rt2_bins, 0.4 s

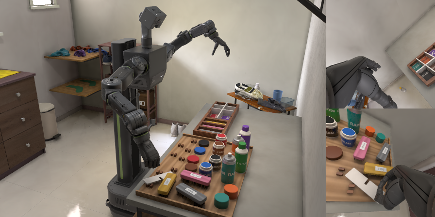R 405 -692 89, -16 24 -96, 85 -45 -26, 0, tips 14 34 91, 16 43 92, 5 37 62, -8 34 55, -18 33 50. L 429 330 345, 0 0 -100, -100 0 0, 81, tips 13 10 103, 18 -89 104, 3 -90 105, -11 -90 102, -24 -88 86. Base. Camera 841 -1594 734, -37 85 -37, 92 39 0

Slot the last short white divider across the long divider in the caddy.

0 128 128 130 128 128 128 254 128 128 128 128 128 128 128 128 125 128 128 126 128 129 126 128 128 128 128 128 128 0 128 128 128 128 128 128 128 128 128 128 128 128 128 128 128 128 128 128
